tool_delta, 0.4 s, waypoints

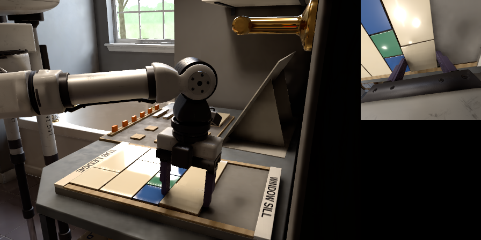R 11 300 476, -5 100 3, 92 6 -38, 75. Base. Camera 339, 0 30 95, 100 0 0

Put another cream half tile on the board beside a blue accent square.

R500500501500500500515 B500500500
